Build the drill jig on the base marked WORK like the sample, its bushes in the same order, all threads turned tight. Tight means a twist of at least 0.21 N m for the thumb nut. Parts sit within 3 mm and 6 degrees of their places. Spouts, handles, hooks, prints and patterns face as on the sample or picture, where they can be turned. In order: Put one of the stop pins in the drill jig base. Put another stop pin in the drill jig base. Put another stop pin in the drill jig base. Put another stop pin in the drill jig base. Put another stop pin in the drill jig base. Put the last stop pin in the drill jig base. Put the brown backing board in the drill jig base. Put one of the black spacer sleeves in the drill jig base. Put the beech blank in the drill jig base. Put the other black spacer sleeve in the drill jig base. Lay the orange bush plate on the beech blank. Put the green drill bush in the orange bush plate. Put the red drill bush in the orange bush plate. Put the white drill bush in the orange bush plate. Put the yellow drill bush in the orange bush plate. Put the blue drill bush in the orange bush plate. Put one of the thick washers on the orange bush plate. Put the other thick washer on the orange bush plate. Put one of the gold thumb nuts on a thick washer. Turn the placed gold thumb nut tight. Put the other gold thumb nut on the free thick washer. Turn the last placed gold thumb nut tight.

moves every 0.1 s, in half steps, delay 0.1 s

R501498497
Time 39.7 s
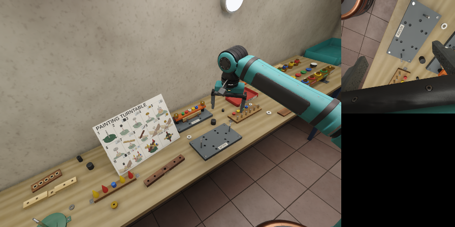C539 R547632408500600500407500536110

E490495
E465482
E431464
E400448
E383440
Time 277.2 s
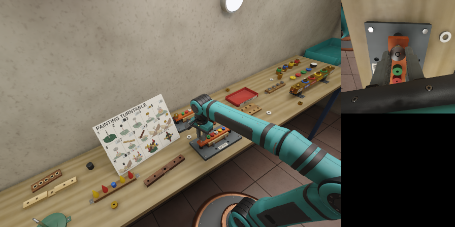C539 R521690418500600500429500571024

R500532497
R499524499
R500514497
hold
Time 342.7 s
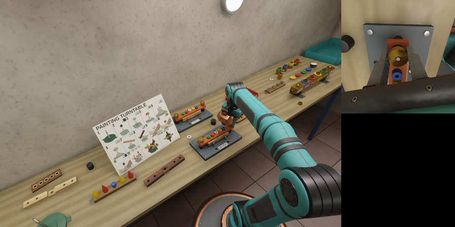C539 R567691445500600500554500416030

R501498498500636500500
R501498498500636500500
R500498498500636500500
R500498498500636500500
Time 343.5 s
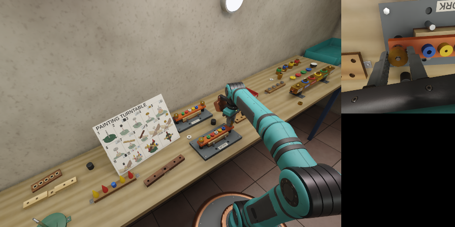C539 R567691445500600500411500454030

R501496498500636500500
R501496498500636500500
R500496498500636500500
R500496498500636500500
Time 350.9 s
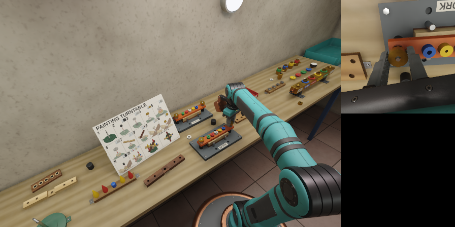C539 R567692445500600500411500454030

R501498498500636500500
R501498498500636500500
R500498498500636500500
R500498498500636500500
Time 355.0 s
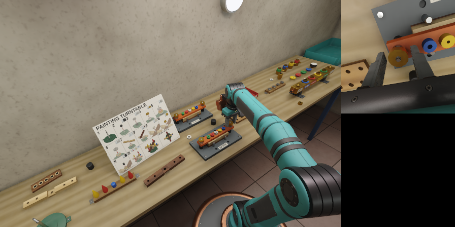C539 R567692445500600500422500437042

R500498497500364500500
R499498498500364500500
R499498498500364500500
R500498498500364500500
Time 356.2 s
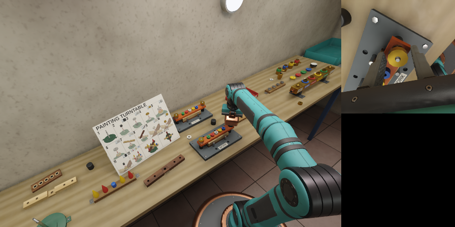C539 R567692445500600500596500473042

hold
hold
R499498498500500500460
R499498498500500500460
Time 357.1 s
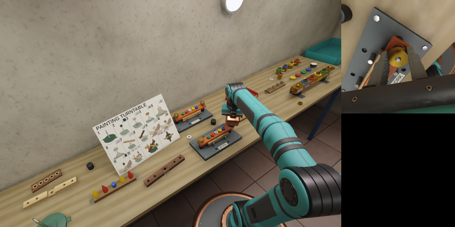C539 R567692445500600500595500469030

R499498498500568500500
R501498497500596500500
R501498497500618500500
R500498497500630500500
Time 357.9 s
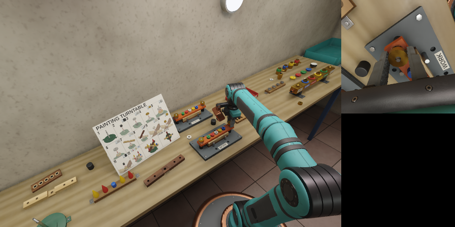C539 R567692445500600500494500400030

R500498498500636500500
R499498498500636500500
R499498498500636500500
R499498498500636500500
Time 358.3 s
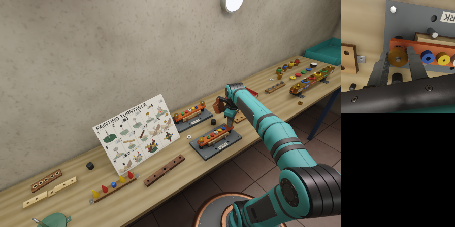C539 R567692445500600500416500445030

R500498500500636500500
R500498500500636500500
R500498500500636500500
R500498500502636500500
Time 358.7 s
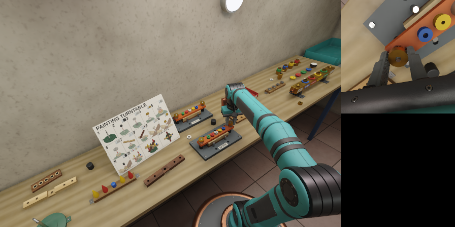C539 R567692445500600500401500515030

R500498500502636500500
R500498500502636499500
R502498499500636500500
R501498499500638500500
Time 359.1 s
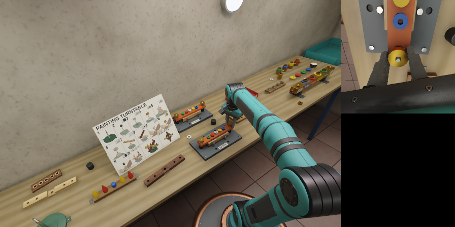C539 R567692445500600500445500583030

R501498498500638500500
R501496498501636498500
R502496498500636500500
R502496498500636500500
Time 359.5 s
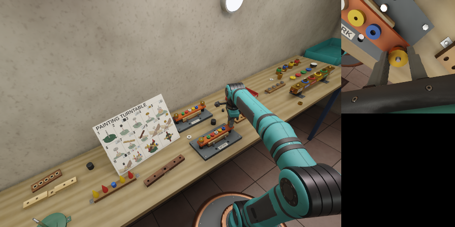C539 R567692445500600500525500597030

R501496498500636500500
R501496497500632500500
R500496497500616500500
R501496498500594500500
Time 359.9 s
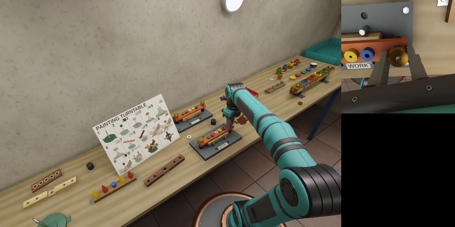C539 R567692445500600500587500549030

R501496498500558500500
hold
hold
hold
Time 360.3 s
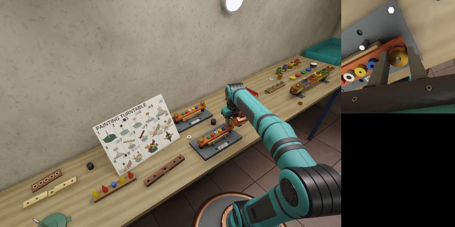C539 R567692445500600500597500525030

R501498498500484500512
R501498498500464500500
R501500498500430500500
R501500498500404500500
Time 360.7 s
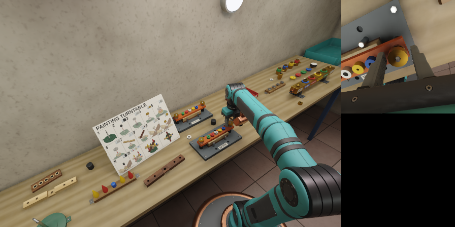C539 R567692445500600500590500543042

R499500497501382498500
R500498497501372498500
R500498497501366499500
R499498498500364500500
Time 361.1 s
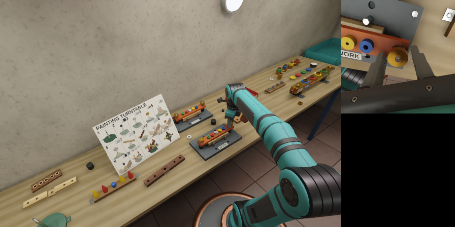C539 R567692445500600500536500593042

R499498498500364500500
R500498498500364500500
R500498498500364500500
R501498498500364500500
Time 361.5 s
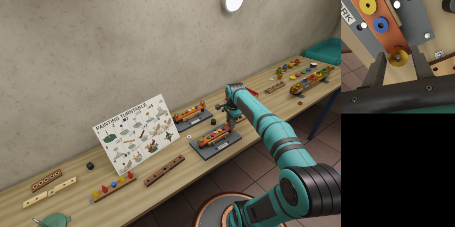C539 R567692445500600500455500589042

R499498497500364500500
R500498497500364500500
R499498498501364502500
R499498498503364501500
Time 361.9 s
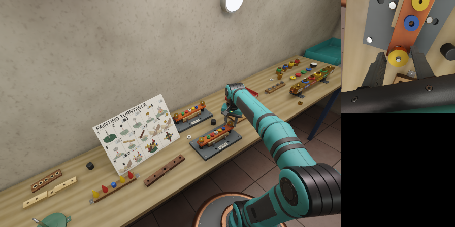C539 R567692445500600499404500527042

R499498498502364499500
R500498498500364500500
R500498498500364500500
R500498500500364500500
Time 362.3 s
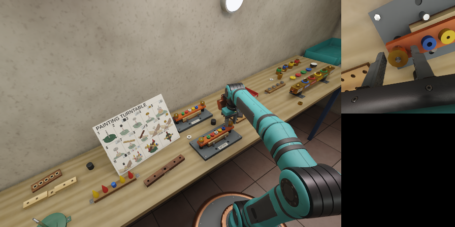C539 R567692445500600500416500446042

R499498497500364500500
R500498497500364500500
R499498498500364500500
R499498498500364500500
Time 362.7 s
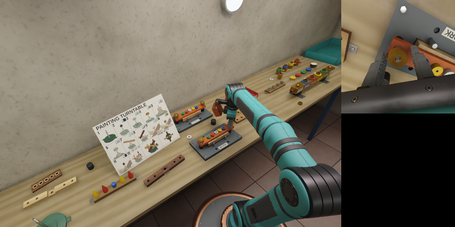C539 R567692445500600500483500401042

R500498498500364500500
R500498498500364500500
R500498498500364500500
R500498500500366500500
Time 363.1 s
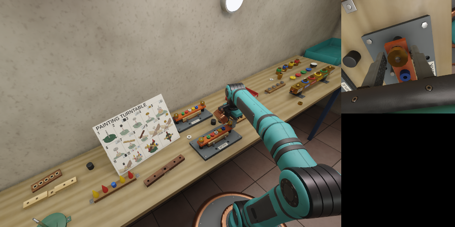C539 R567692445500600500562500421042

R500498500498384499500
R499498498499408498500
R499498498500444500500
R499498498500474500500
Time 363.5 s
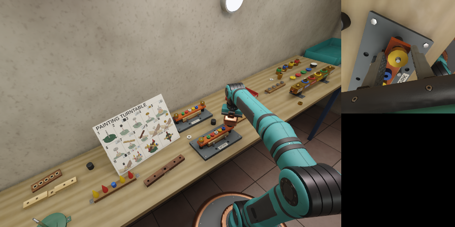C539 R567692445500600500596500471042

hold
R499498498
hold
R499498498500500500460
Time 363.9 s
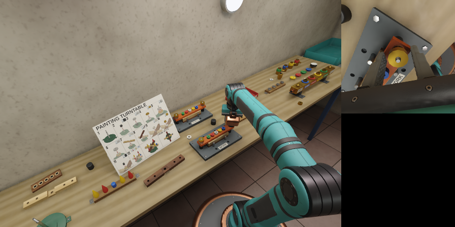C539 R567692445500600500596500474042

R499498498500500500460
R499498498500500500466
hold
R499498498500502500500
R499498498500516500500
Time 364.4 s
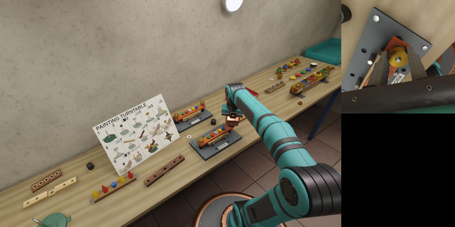C539 R567692445500600500596500473030

R499498498500534500500
R499498498500564500500
R501498497500590500500
R501498497500612500500
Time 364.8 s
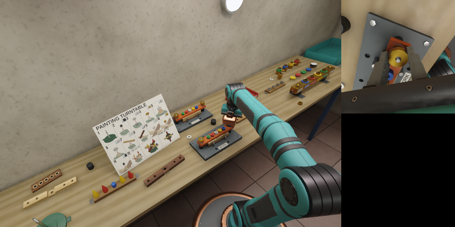C539 R567692445500600500583500444030

R501498497500624500500
R500498497500628500500
R499498497500630500500
R501498498500628500500
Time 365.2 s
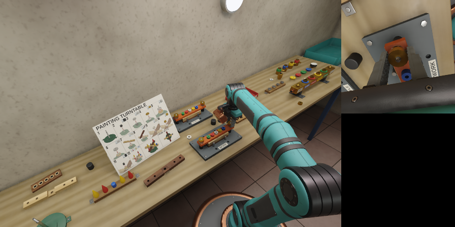C539 R567692445500600500520500402030

R500498498500630500500
R500498498500630500500
R500498498500630500500
R499498498500628500500
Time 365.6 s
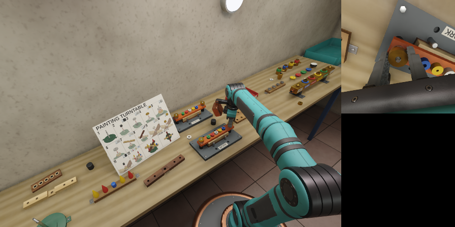C539 R567692445500600500444500417030

R499498498500628500500
R500498500500630500500
R501498498500630500500
R501498498500630500500
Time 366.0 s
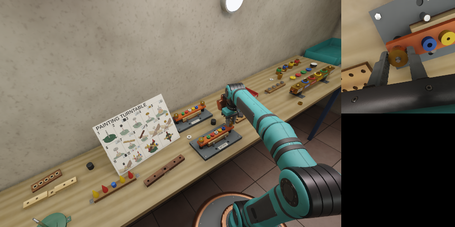C539 R567692445500600500402500481030

R500498498500630500500
R500498498500630500500
R500498498500630500500
R500498500500628500500
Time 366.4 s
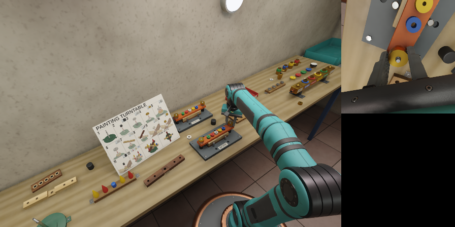C539 R567692445500600500418500557030

R502498499500628500500
R501498499500630500500
R501496498500628500500
R501496498500612500500
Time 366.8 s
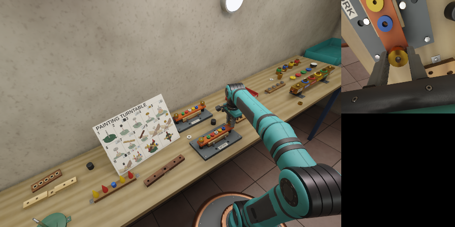C539 R567692445500600500482500598032

R500498498500590500500
R500498498500556500500
hold
hold
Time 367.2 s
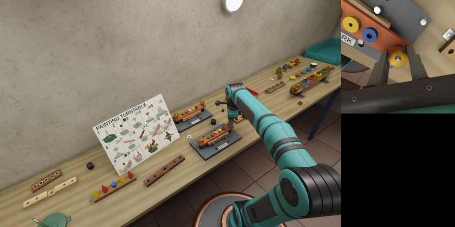C539 R567692445500600500522500597031

hold
R500498498500514500500
R500498498500528500500
R500498498500550500500
R499498498500566500500
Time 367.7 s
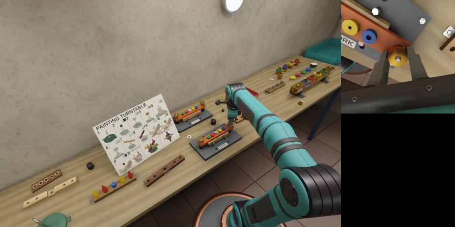C539 R567692445500600500531500595031

R499498498500580500500
R499498498500586500500
R499498498500578500500
R500498500500564500500
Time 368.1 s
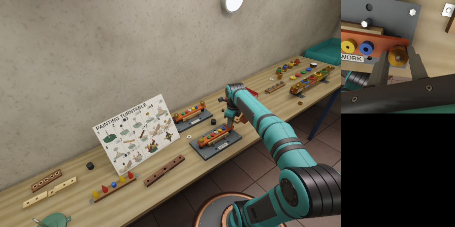C539 R567692445500600500571500570031

R500498500500540500500
hold
hold
hold
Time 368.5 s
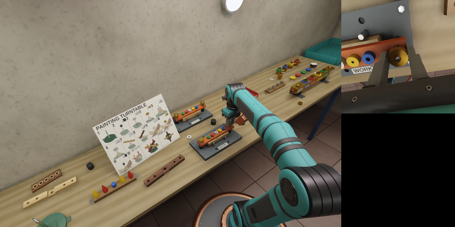C539 R567692445500600500585500552031

R501500498500500500519
hold
hold
hold
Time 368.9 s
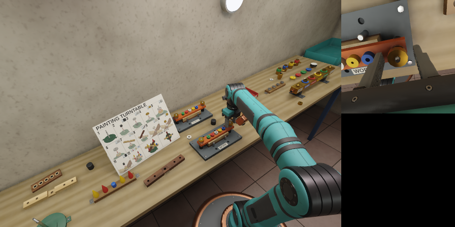C539 R567693445500600500585500552050

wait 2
R499496497
R499486497
R499474497
R498450499
R498426499
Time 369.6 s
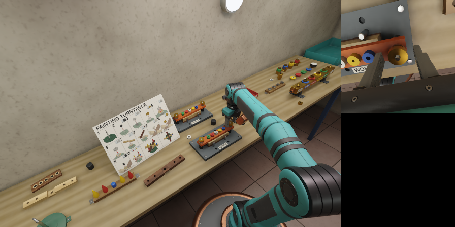C539 R567690445500600500585500552050

R493402496
R484392488
R458406472
R437428461
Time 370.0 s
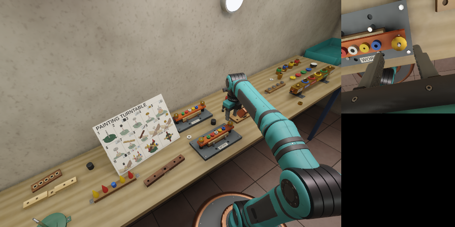C539 R566674444500600500585500552050

R427458455
R433476459
R451492470
R468498480
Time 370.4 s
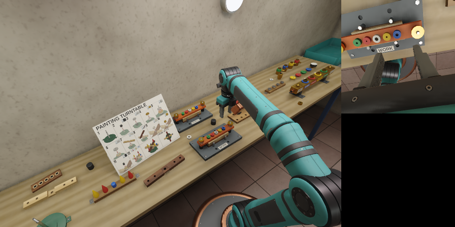C539 R554666437500600500585500552050

R483500490
hold
hold
hold
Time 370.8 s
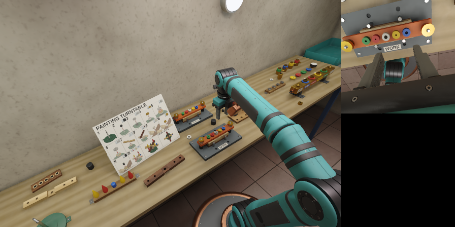C539 R551666435500600500585500552050

R499498497
hold
hold
hold
